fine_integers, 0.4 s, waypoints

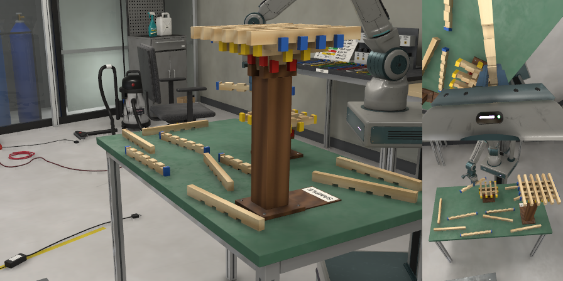R 527 27 998, 1 0 -100, -41 -91 -1, 17. Base. Camera 537 1863 1293, 8 -96 -26, -100 -8 -1
52728,2728,99798,-30682,6525,-121,1726,0,0,0

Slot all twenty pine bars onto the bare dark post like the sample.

44565,11726,99188,-28517,13055,47,26,-3,1,-3
